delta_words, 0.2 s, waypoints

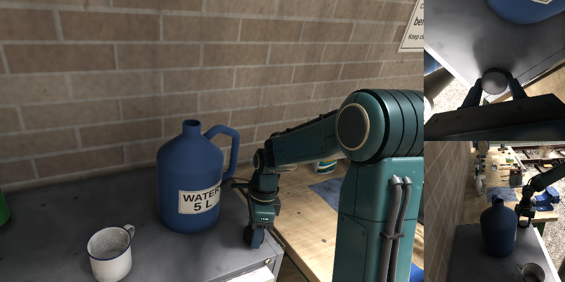R 144 525 496, 0 100 0, 0 0 100, 50. Camera 548, 3 47 88, 100 -7 0

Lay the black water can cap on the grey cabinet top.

R down 9 tipaway 0 close 10
